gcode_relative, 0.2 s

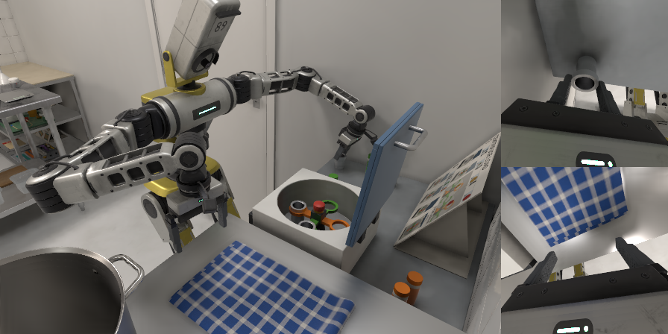R 390 -311 217, 0 0 -100, -17 -98 0, 110. L 365 486 63, -36 3 -93, -9 -100 0, 47. Base. Camera 837 -663 714, -55 66 -51, 78 63 -3

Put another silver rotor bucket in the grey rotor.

T2 G91 G1 X0.2 Y-0.5 Z0.3 A0.0 B0.0 C0.0 S36.8
